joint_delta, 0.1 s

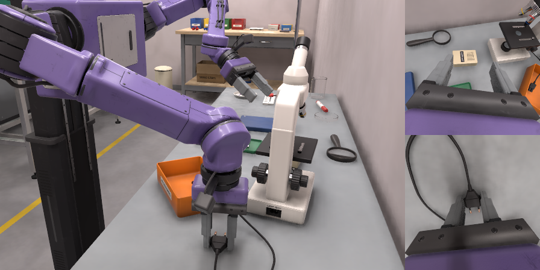R joints 101 57 53 86 -60 -75 -54, 532 -378 815, 0 0 -100, -99 -16 0, 33. L joints 123 41 49 129 17 52 83, 527 71 984, 75 -33 -58, -41 -91 0, 75. Torso joints 736. Base. Camera 659 -884 1226, -28 89 -36, 95 30 0

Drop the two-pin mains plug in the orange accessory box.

R515507499513504486510467 B500500500
